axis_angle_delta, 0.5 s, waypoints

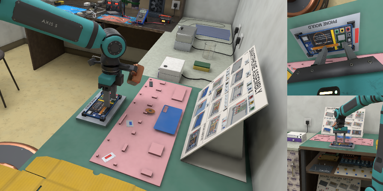R 452 317 36, 0 -3 -100, -4 100 -3, 52. Camera 749 -311 523, -21 81 -55, 95 31 9

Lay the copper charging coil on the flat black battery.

position: 8.5 1.9 1.3; rotation: -0.11 0.10 0.99 39.3
